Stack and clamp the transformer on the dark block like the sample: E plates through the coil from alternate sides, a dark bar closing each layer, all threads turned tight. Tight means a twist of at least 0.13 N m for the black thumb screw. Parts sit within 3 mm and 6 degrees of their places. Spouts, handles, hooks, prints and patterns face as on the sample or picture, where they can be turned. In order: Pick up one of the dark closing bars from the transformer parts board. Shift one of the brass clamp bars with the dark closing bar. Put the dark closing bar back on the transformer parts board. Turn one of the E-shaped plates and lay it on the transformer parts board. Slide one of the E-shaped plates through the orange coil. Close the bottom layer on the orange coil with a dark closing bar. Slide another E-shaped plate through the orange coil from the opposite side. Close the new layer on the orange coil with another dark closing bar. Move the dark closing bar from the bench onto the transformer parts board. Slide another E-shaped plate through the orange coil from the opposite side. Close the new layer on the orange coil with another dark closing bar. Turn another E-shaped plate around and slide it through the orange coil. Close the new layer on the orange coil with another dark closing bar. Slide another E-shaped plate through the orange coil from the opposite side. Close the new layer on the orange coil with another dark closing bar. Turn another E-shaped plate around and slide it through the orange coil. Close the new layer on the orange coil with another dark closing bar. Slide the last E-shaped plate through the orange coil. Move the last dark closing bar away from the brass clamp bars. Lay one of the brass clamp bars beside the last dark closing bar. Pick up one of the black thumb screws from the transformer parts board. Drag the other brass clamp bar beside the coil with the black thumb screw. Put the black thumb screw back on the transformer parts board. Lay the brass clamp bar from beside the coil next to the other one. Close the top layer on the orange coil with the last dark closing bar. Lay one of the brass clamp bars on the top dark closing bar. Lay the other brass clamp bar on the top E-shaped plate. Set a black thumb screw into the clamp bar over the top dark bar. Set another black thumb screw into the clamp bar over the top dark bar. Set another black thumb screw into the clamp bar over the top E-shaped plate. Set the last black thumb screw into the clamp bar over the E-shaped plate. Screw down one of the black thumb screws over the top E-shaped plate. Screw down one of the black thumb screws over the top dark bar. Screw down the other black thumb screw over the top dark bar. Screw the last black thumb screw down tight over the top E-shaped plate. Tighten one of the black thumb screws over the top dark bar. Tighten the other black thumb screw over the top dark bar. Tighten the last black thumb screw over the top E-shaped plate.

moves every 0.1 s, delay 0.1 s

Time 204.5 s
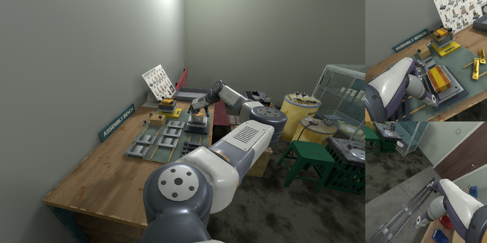C531 R642569246500600500599500512096t515488623i521606624m504606625r487607622l472604602e595547166 L523604446502596527596506472069t515511623i515397624m506457574r490460567l479461560e559559343 E583531

L498502470t500490498i500514485
L496510459498502501500t500491494i501512486e525496469
L495516452497503501500t500488488i501511490e525496465
L495517450497503501500t500488484i501510496e523495463
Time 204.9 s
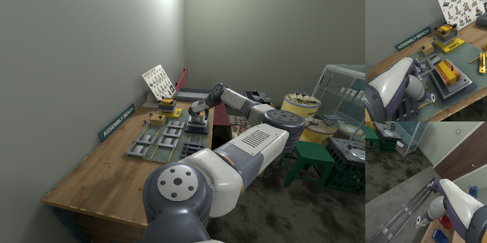C531 R642569246500600500599500512096t515488623i521606624m504606625r487607622l472604602e595547166 L522605435502597525595506470042t516496623i516421612m506457574r490460567l479461560e567558334 E583531

L495517449497502501500t501488487i501506499e521496462
L495518448496502501500t501489493i501505499e518495463
L495518448496502501500t501491498i500502500e515495465
L495517449497502501500t499500500i500504499m500500499r500500499l500500499e512494467
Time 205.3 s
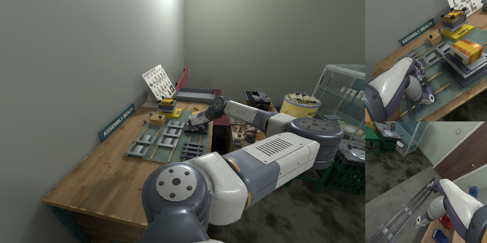C531 R642568246500600500599500512096t515488623i521606624m504606625r487607622l472604602e595547166 L520612413502598521594506466022t517481607i517430608m506457574r490460567l479461560e576555319 E583531

L495517449497503501500t500499500i500501500m500499500l500500499
L495518449497503501500m500499500l500499500
L495518449497502501500t501496500m500500501l500500501
L495517450496502501500t500497499i500503499m500500499r500499499l501500500e504483473
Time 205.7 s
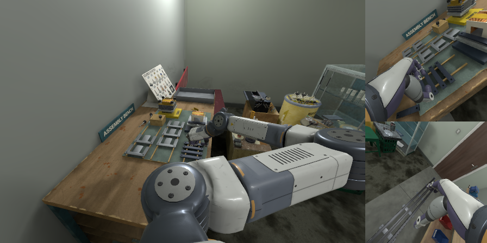C531 R642569246500600500599500512096t515488623i521606624m504606625r487607622l472604602e595547166 L517620392501598517592505462018t516477607i517432607m506456574r490460566l479461559e580553304 E583531

L495516454497502501500t500499500i499500500m500501500r500499500e500468482
L496514459497502500500t500499500i500499500e496463491
L496513464497502500500m500500501e493465499
L497512470e492468504
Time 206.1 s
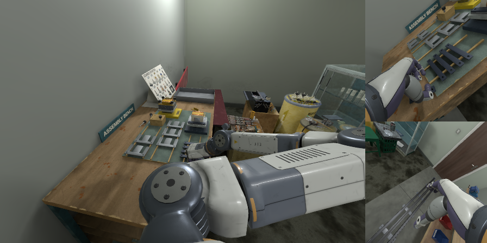C531 R642569246500600500599500512096t515488623i521606624m504606625r487607622l472604602e595547166 L515627372501599514591505459015t517475606i517433607m506457574r490460566l479461559e581542296 E583531

L498512476498501501500e492475508
L498511483e494485509
L499509491e497494507
L500507497e499501505
